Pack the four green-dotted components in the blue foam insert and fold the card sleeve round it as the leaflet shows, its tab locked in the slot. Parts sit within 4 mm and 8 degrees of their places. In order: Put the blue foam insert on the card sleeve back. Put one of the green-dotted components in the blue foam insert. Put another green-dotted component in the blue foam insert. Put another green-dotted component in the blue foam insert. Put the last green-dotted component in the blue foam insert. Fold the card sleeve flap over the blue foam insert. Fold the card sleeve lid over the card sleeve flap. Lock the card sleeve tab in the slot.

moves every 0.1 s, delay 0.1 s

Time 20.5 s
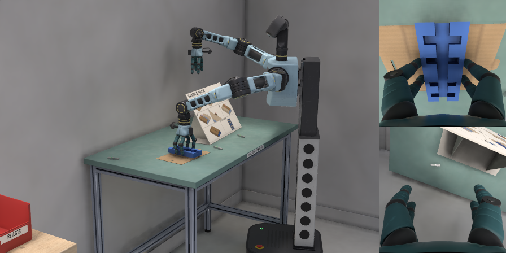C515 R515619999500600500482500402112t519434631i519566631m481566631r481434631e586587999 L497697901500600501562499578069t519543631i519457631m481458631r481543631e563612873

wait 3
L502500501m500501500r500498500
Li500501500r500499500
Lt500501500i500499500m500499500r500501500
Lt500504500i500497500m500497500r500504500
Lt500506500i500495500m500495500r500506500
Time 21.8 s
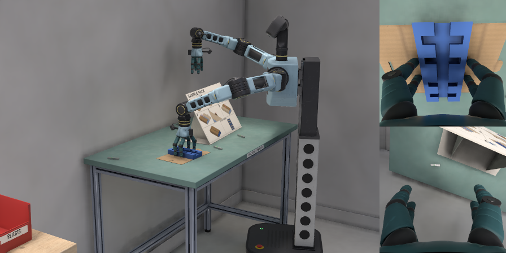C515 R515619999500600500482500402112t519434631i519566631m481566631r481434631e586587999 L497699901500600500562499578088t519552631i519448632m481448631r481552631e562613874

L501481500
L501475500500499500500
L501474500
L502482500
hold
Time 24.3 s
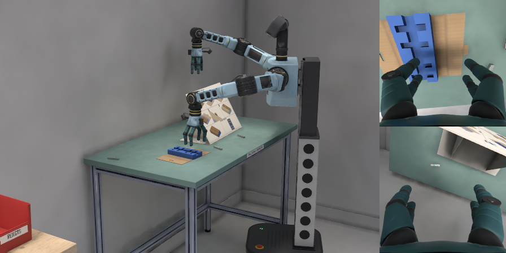C515 R515619999500600500482500402112t519434631i519566631m481566631r481434631e586587999 L511687910499600500566500575081t519548631i519450631m481450631r481549631e571609866

L562521538500509499500t500486484i500517482m500517482r500484483e500504500
L550520531501507499500t500490489i500514485m500514485r500487486e496505503
L537516522501505499500t500491494i500511489m500511489r500491490
L521509512t500497497i500509493m500509493r500491494
L510504505t500497498i500507496m500507496r500498497
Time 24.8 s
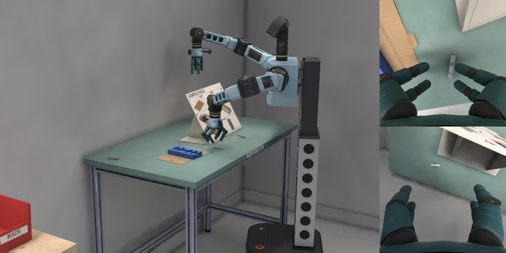C515 R515619999500600500482500402112t519434631i519566631m481566631r481434631e586587999 L536694926499600500576501565040t519527611i519471614m481471614r481529613e572611865

Lt500498500i500502498m500503498r500497499
L501500500500500499500t500499500i500501499
Lt500499499i500503498m500503498r500496498
Lt500500501i500501500m500501500r500499500
Lt500498499i500503499m500503499r500498499
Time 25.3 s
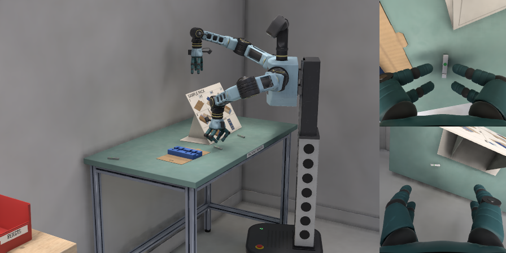C515 R515619999500600500482500402112t519434631i519566631m481566631r481434631e586587999 L539696928500600500577500564028t519522609i519477609m481478609r481523609e572611865

Lr500498499
Lt500499500i500500501m500500501r500500501
Lr500500501
hold
L502501500
L504509501500502500500
L507518501500504500500
L506523501
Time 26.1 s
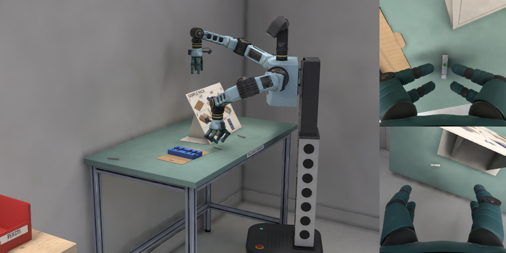C515 R516619999500600500482500402112t519434631i519566631m481566631r481434631e586587999 L540697928500600500577500564026t519521609i519479609m481479609r481521609e572611865

L504522501
L502514501
L501507500
hold
hold
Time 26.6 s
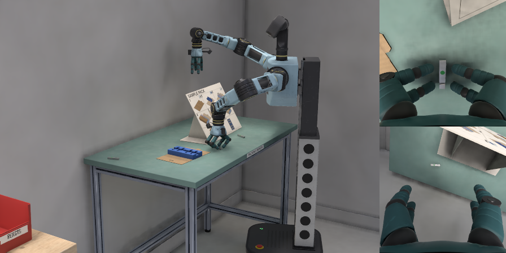C515 R515619999500600500482500402112t519434631i519566631m481566631r481434631e586587999 L541705928500600500579500561026t519521609i519479609m481479609r481521609e570614867

hold
Lt500495500i500505500m500505500r500495500
hold
Lt500495500i500505500m500505500r500495500
Lt500495500i500505500m500505500r500495500
Lt500495500i500505500m500505500r500495500
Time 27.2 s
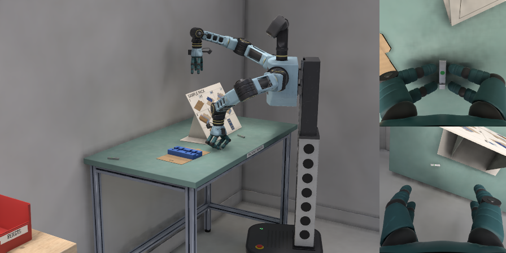C515 R515619999500600500482500402112t519434631i519566631m481566631r481434631e586587999 L541705928500600500579500561016t519516609i519484609m481484609r481516609e570614867

Lt500495500i500505500m500505500r500495500
Lt500495500i500505500m500505500r500495500
Lt500495500i500505500m500505500r500495500
Lt500501500i500500499m500500499r500497500
Lt500498498i500504497m500504497r500496497
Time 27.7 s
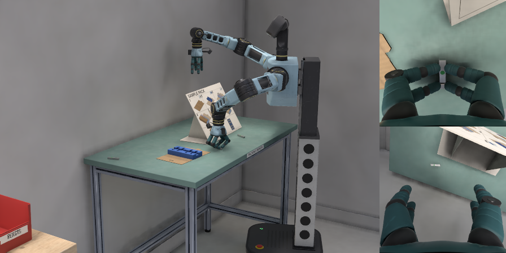C515 R516619999500600500482500402112t519434631i519566631m481566631r481434631e586587999 L541705928500600500579500561004t519510610i519489610m481489610r481511610e570614867

Li500504496m500504496
Lm500504497r500497497
L501495500i500502499m500502499
L501487500r500499499
L498478496500495500500m500502499
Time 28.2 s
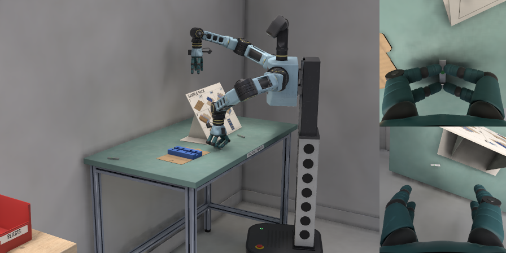C515 R515619999500600500482500402112t519434631i519566631m481566631r481434631e586587999 L541704928500600500579500561002t519509608i519491608m481491608r481509608e570614867

L492472490500486500500t500498499i500503499m500504499r500497499
L486472483500475500500i500504498m500504498r500496498
L480475477500466500500t500497499m500505498
L477479473500460500500t500496498i500505497m500505497r500495497
L475481472500458500500t500496497i500506496m500506496r500494496
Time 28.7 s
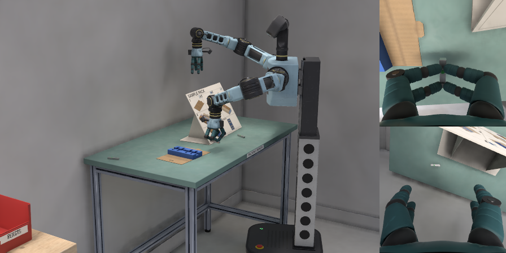C515 R516619999500600500482500402112t519434631i519566631m481566631r481434631e586587999 L537694923500600501561499579001t519509608i519491608m481491608r481509608e575612862

L475484471499457500500
L475488471499457500500t500495497i500507495m500507495r500493495
L475495471499457500500t500495496i500508494m500508494
L474501471500457500500r500492494
L475507471499457500500t500494496i500509494m500509493
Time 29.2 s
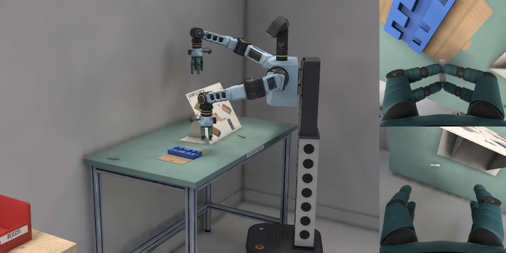C515 R516619999500600500482500402112t519434631i519566631m481566631r481434631e586587999 L524688909500600501493499600001t519508608i519491608m481491609r481509608e579611860

L475511472499457500500t500494495i500509493m500510492r500491493
Re499500498 L475513473499458501500e490499506
L476514473499459501500
L479511477499465501500
L485508482500473501500
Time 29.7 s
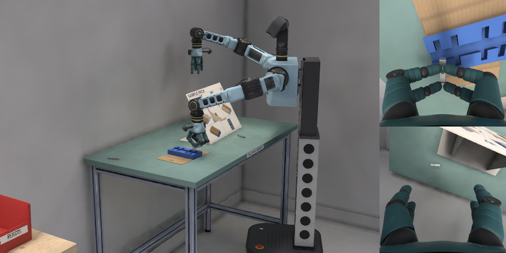C515 R515619999500600500482500402112t519434631i519566631m481566631r481434631e586587999 L513693898501600501439500579001t519508608i519491608m481491609r481509608e576612862

L491505489500483501500
hold
hold
hold
hold
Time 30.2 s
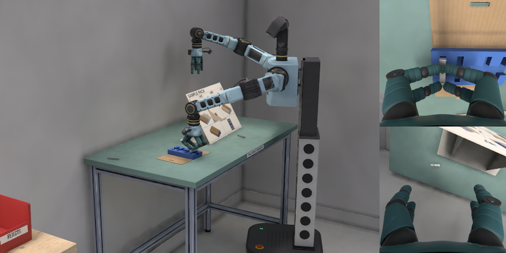C515 R516619999500600500482500402112t519434631i519566631m481566631r481434631e586587999 L509695893500600501420500560001t519508608i519491608m481491609r481509608e574612863

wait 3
L501502501
L501505502
L501507502
L501507501
L502506500
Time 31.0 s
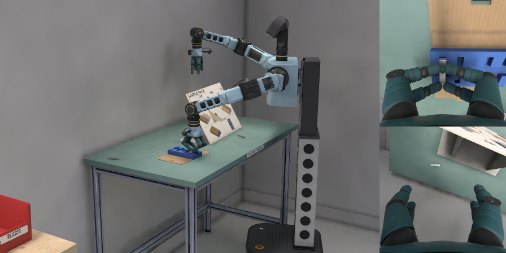C515 R516619999500600500482500402112t519434631i519566631m481566631r481434631e586587999 L509697893500600501420500561001t519508608i519491608m481491609r481509608e574613863

L502505500
hold
L501501501
hold
hold
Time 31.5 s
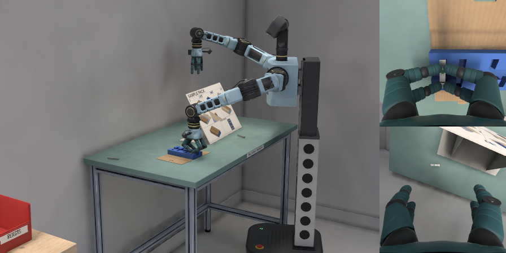C515 R515619999500600500482500402112t519434631i519566631m481566631r481434631e586587999 L509699893500600501420500561001t519508608i519491608m481491609r481509608e573613864

hold
Lt500497498i500505497m500506496r500495497
Lt500500499i500500501m500501500r500500499
L501498500t500502500i500498500m500498500r500502500
Lt500505500i500495500m500495500r500505500
Lt500511501i500489500m500489500r500511501
Lt500510501i500490500m500489500r500511501
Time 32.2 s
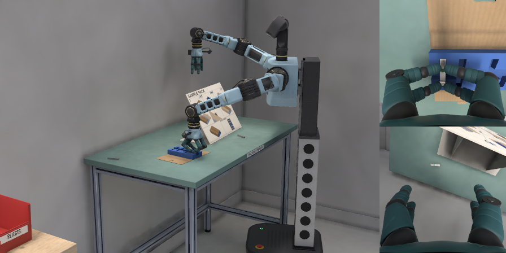C515 R515619999500600500482500402112t519434631i519566631m481566631r481434631e586587999 L509699893500600501420500561004t519510608i519489609m481490609r481510608e573613864

Lm500492500
Lt500503500
hold
Lt500501500i500499500
hold
L501498501
L501495501
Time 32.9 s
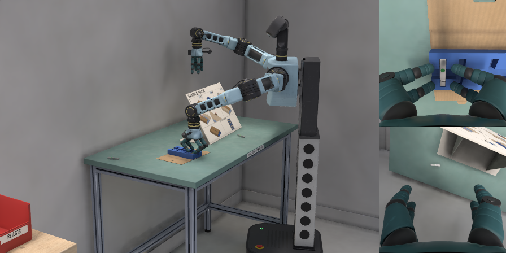C515 R515619999500600500482500402112t519434631i519566631m481566631r481434631e586587999 L509699893500600501420500561025t519521609i519479609m481479609r481521609e573613864

L501491501
L502487500
L502482500
L504482504500503500500
L509487511500507500500
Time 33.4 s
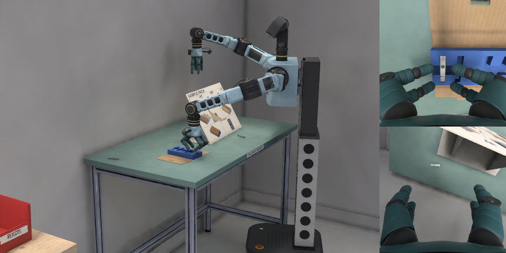C515 R515619999500600500482500402112t519434631i519566631m481566631r481434631e586587999 L509695893500600501420499561025t519521609i519479609m481479609r481521609e575613863

L517491523500513500500
L527493536499521500500
L535492546500527500500
L539492552500531500500e498496502
L541491553500532499500e493495505
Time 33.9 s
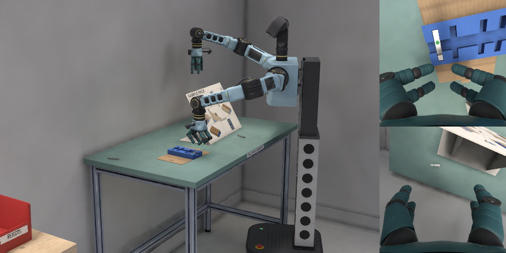C515 R515619999500600500482500402112t519434631i519566631m481566631r481434631e586587999 L517691904499600500436499577025t519521609i519479609m481479609r481521609e577612861

L542491554500533499500e488493509
L542492554500533499500
L542493555501533499500
L541495555501532499500
L542497555501532499500
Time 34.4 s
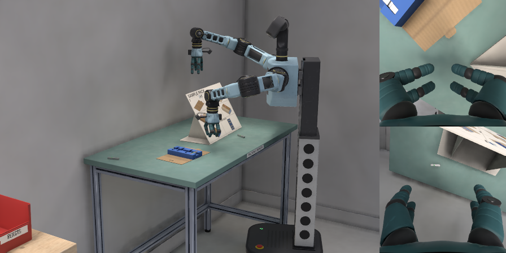C515 R516619999500600500482500402112t519434631i519566631m481566631r481434631e586587999 L533687925499600499476500597025t519521609i519479609m481479609r481521609e572609865

L542501554500533499500
L542506554500533499500e464497540
L541509554501533500500
L542511554501532499500
L542511555501532499500
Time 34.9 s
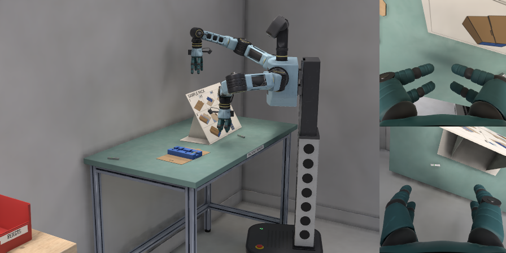C515 R515619999500600500482500402112t519434631i519566631m481566631r481434631e586587999 L552688951499600499530501595025t519521609i519479609m481479609r481521609e558608880

L542512555501533499500
L541512554501532500500
L541512553501532500500e484510568
L536510546501528500500e491509561
L528508536501522499500e496508546
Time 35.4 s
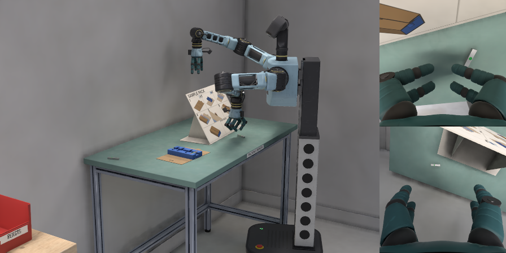C515 R515619999500600500482500402112t519434631i519566631m481566631r481434631e586587999 L570693975499600499571501570025t519521609i519479609m481479609r481521609e546612908

L519505523501514499500e499507528
Le500504513
hold
hold
L501500499501500500500
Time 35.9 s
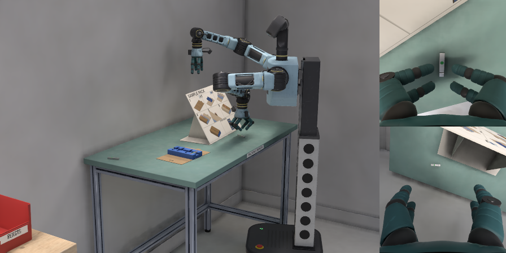C515 R516619999500600500482500402112t519434631i519566631m481566631r481434631e586587999 L577696985500600499584500554025t519521609i519479609m481479609r481521609e545614921

hold
hold
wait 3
L500500498
hold
hold
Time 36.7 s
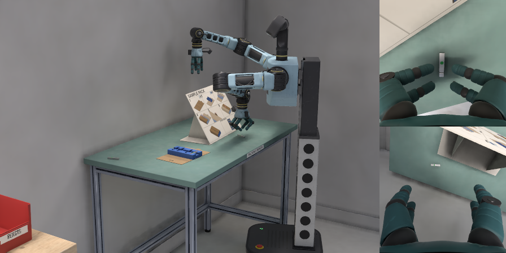C515 R516619999500600500482500402112t519434631i519566631m481566631r481434631e586587999 L577696985500600500584500554025t519521609i519479609m481479609r481521609e545614921

hold
L500510499500501500500
L499520498500503500500
L500525498
L500522499
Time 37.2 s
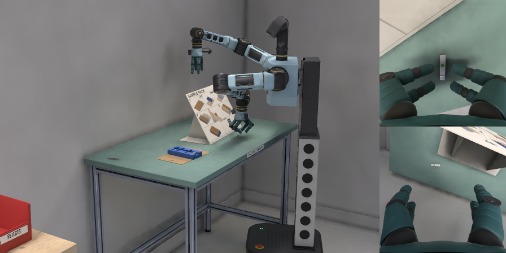C515 R516619999500600500482500402112t519434631i519566631m481566631r481434631e586587999 L577700985500600500585500552025t519521609i519479609m481479609r481521609e545616921

L501514499
hold
hold
hold
L501500499t500495500i500505500m500505500r500495500
hold
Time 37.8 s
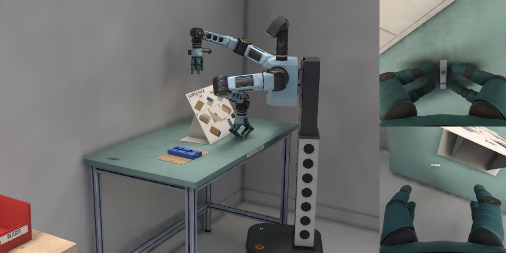C515 R516619999500600500482500402112t519434631i519566631m481566631r481434631e586587999 L577705985500600500586500551025t519521609i519479609m481479609r481521609e546619922

Lt500495500i500505500m500505500r500495500
Lt500495500i500505500m500505500r500495500
Lt500495500i500505500m500505500r500495500
Lt500495500i500505500m500505500r500495500
Lt500495500i500505500m500505500r500495500
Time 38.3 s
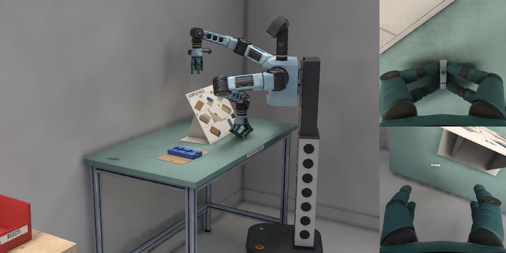C515 R516619999500600500482500402112t519434631i519566631m481566631r481434631e586587999 L577705985500600500586500551011t519513609i519486609m481486609r481514609e546619922

Lt500495500i500505500m500505500r500495500
Lt500500499i500501500m500501500r500499500
Lt500498498i500504497m500504497r500496497
Li500504496
hold
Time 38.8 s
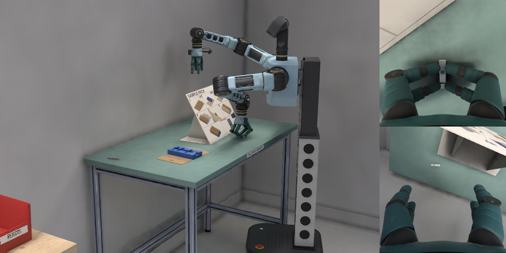C515 R516619999500600500482500402112t519434631i519566631m481566631r481434631e586587999 L577705985500600500586500551005t519510609i519489610m481489610r481511610e546619922

L501499499i500502498m500502498r500498498
L501491499m500501499r500499499
L499482497500498500500i500501500
L490475487500492500500t500498499i500503499m500503499r500497499
L479473474500484500500
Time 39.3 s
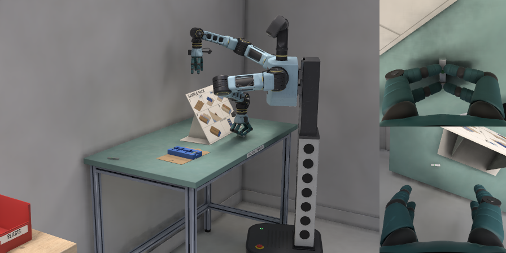C515 R515619999500600500482500402112t519434631i519566631m481566631r481434631e586587999 L576702984500600500586500552002t519509608i519491607m481491608r481509608e545618921

L469478462500476500500t500497498i500504498m500504498r500496498
L463482455500472500500i500505497m500505497r500495497
L461486451500469500500t500496498
L460487450499469500500i500506496m500506496r500494496e521489440
L460487450499468500500t500496497m500507495e525490445
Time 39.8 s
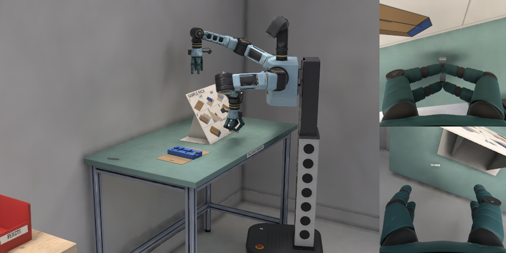C515 R515619999500600500482500402112t519434631i519566631m481566631r481434631e586587999 L563693969500600501563499577001t519508608i519491608m481491608r481509608e548611898

L459487451499468500500t500495497i500507495r500493495e527491451
L459489450499468500500t500495496i500508494m500508494e528493457
L459491450499468500500r500492494e528497462
L458495450499468501500t500494495i500509493m500509493
L458498450499468500500i500510493m500510493r500491493
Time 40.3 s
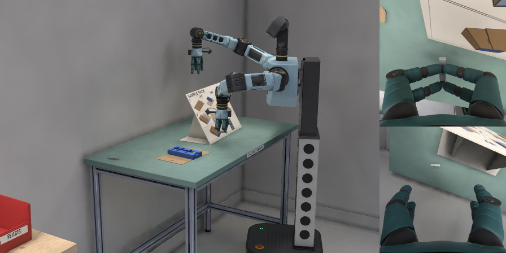C515 R516619999500600500482500402112t519434631i519566631m481566631r481434631e586587999 L545688947501600501520499598001t519508608i519491608m481491608r481509608e561608876

L458503450499468500500
L459506450499468500500
L459509450499468501500
L459510450499468501500
L459511450499468501500
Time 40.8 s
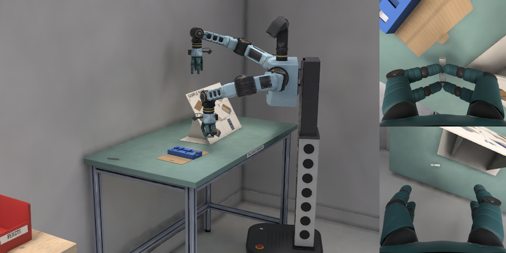C515 R515619999500600500482500402112t519434631i519566631m481566631r481434631e586587999 L527689926501600501472499596001t519508608i519491609m481491609r481509608e570610867

L459511450499468501500e498503502
L460511451499469501500e494501505
L462509454499471501500
L469507463499476501500
L478505473499482501500
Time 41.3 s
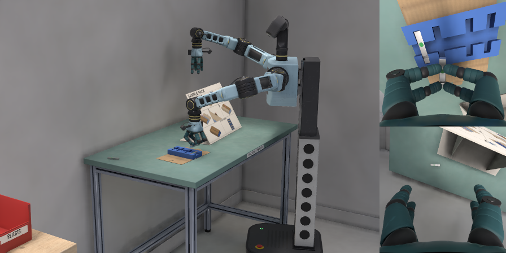C515 R515619999500600500482500402112t519434631i519566631m481566631r481434631e586587999 L509694904501600501431500573001t519508608i519491609m481491609r481508608e570611867

L488503485499490501500
Li500510491m500510491
hold
hold
hold
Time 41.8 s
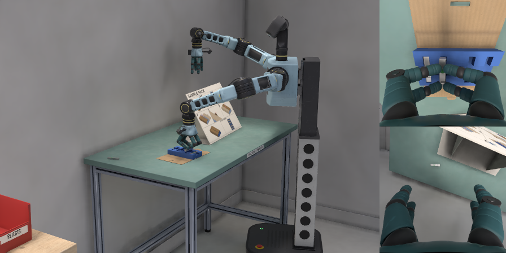C515 R515619999500600500482500402112t519434631i519566631m481566631r481434631e586587999 L503696897500600501421500561001t519508608i519491609m481491609r481508608e568612868

hold
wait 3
L502498502
hold
hold
hold
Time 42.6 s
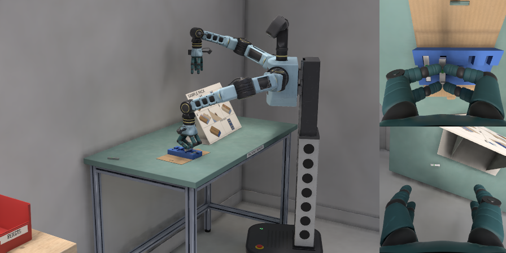C515 R515619999500600500482500402112t519434631i519566631m481566631r481434631e586587999 L503696898500600500421500561001t519508608i519491609m481491609r481508608e568612868

L501501502
L501504503500499500500
L501506502
L501506501
L501506501
L501505501
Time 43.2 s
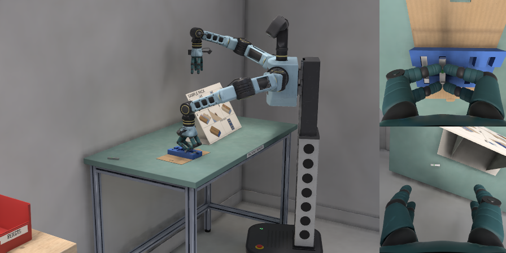C515 R515619999500600500482500402112t519434631i519566631m481566631r481434631e586587999 L503698898500600500420500560001t519508608i519491609m481491609r481508608e568613869

Lt500494496i500511491m500511491r500492495
hold
hold
L502499500
hold
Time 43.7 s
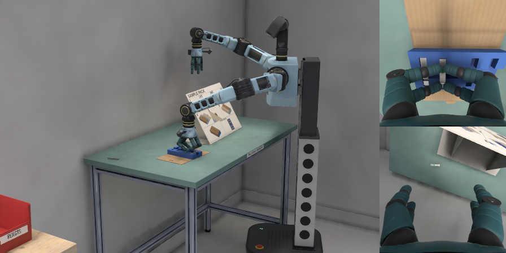C515 R515619999500600500482500402112t519434631i519566631m481566631r481434631e586587999 L503699898500600500420500560001t519509609i519491609m481491609r481509608e567613869

Lt500495496i500508493m500508493r500493495
Lt500498499i500503498m500503498r500498498
Lt500501500i500499500m500499500r500501500
Lt500503500i500496500m500496500r500503500
Lt500506500i500494500m500494500r500506500
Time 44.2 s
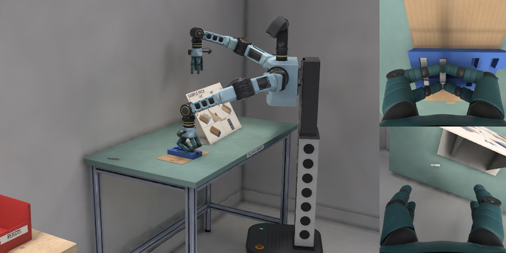C515 R515619999500600500482500402112t519434631i519566631m481566631r481434631e586587999 L503699898500600500420500560001t519509609i519491608m481491608r481509609e567613869

Lt500511500i500489500m500488500r500511500
hold
hold
Li500497500m500497500
Lt500501500
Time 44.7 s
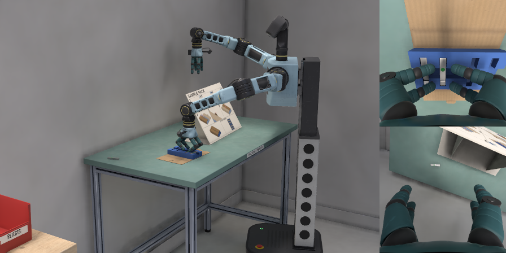C515 R515619999500600500482500402112t519434631i519566631m481566631r481434631e586587999 L503699898500600500420500560024t519520609i519480608m481479609r481520609e567613869

hold
L501498501
L501496501
L501493500
L501489500
L501484500
L501481501
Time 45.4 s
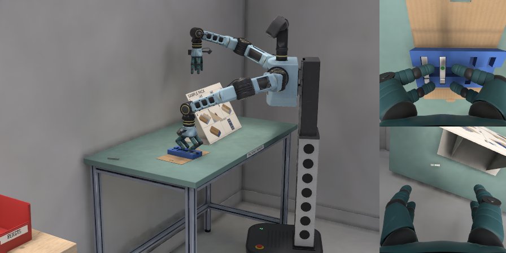C515 R515619999500600500482500402112t519434631i519566631m481566631r481434631e586587999 L503697898500600500420500560025t519521609i519480608m481479609r481521609e568613869

L501485501
hold
hold
hold
hold
hold
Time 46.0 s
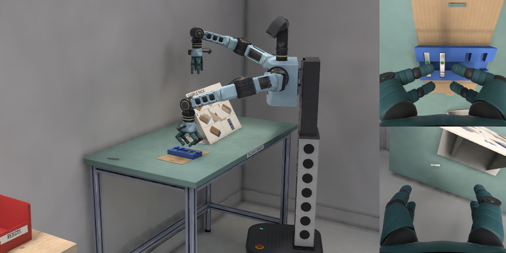C515 R515619999500600500482500402112t519434631i519566631m481566631r481434631e586587999 L503692898500600500420500560025t519521609i519480608m481479609r481521609e569612868

L502499500
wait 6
R503507501500496500500t500506500i500494500m500494500r500506500 L508497497
R504515502500491500500t500512500i500488500m500488500r500512500 L517493492
R506530504500483500500t500512500 L533487484
R508541506500476500500t500511500i500489500m500489500r500511500 L546483478
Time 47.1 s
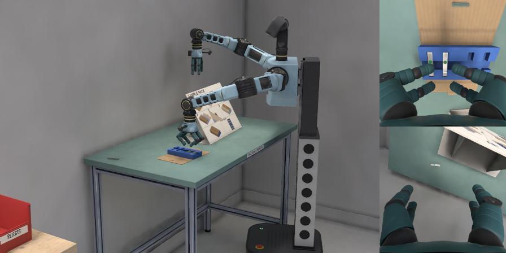C515 R516621999500600500487500401105t519440631i519561632m481561632r481439632e586588999 L505692897500600500420500560025t519521609i519480608m481479609r481521609e571611866

R509551507500471500500t500511500i500489500m500489500r500511500 L556480473
R509554508500469500500t500511495i500489498m500489498r500511498 L561478470
R509556508500468500500t500511490i500489493m500489493r500511493 L562477469
R509557508500468500500t500516483i500488487m500488487r500512487 L562477469e571517485
R509557508499468500500t500514485i500484483m500484483r500516483 L561478470e568520493
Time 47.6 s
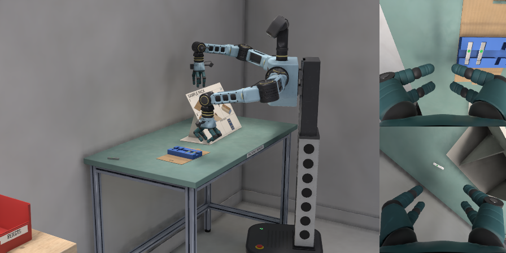C515 R519643999500600501529501404070t519458627i519544630m481544630r481456630e590598999 L528683885498600501420498560025t519521609i519479608m481479609r481521609e597614853

R509557508499468500500t500511488i500487485m500487485r500513485 L557480473e565520499
R509557508500468500500t500509493i500490489m500490489r500510489 L546484479
R509557508500468501500t500507496i500492493m500492493r500508493 L533489485
R508557508500468501500t500503498i500493496m500493496r500507496 L519494491
R508556508500468501500t500502499i500497498m500497498r500503498
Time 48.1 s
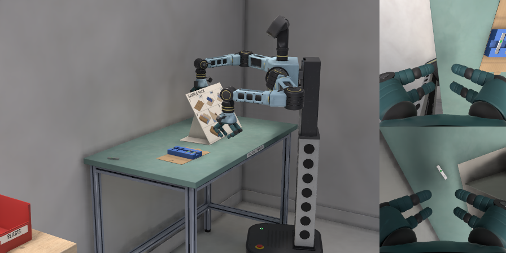C515 R522668999501600501571500429034t519477610i519526611m481526611r481474611e593608999 L550675874498600501420498560025t519521609i519479608m481479609r481521609e624621852

R508555507500468500500i500497499m500497499r500503499
R508551507500470500500t500502500i500498499m500498499r500502499 L501499500
R507541506500476501500t500500501i500499500m500499500r500501500
R506528504500484501500t500502500i500497499m500497499r500503499
R504515503500491501500t500501500i500499500m500499500r500501500
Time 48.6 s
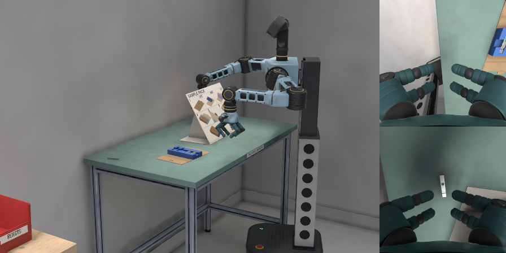C515 R525692999501600501595499469027t519479609i519521609m481522609r481478609e594617999 L552674873500600500420500560025t519521609i519479608m481479609r481521609e625622852

Rt500500499
Rt500499500
R501500500
Ri500501500
Rm500501500
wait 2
R501510500
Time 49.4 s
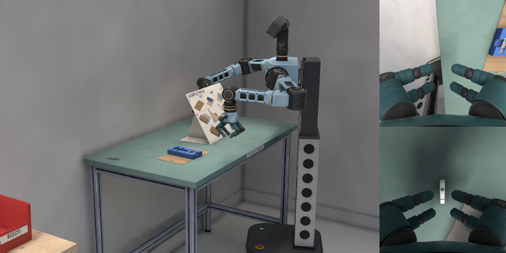C515 R526696999500600501597500476026t519479609i519521609m481521609r481480609e595618999 L552674873500600500420500560025t519521609i519479608m481479609r481521609e625622852

R500519500500501500500
R500525500
R500522501e495506495
R501514501
hold
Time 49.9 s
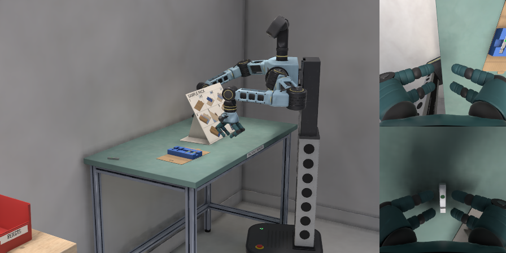C515 R526703999501600501597499475026t519479609i519521609m481521609r481480609e593621999 L552674873500600500420500560025t519521609i519479608m481479609r481521609e625622852

hold
hold
hold
R501500500t500505500i500495500m500495500r500505500
hold
Rt500505500
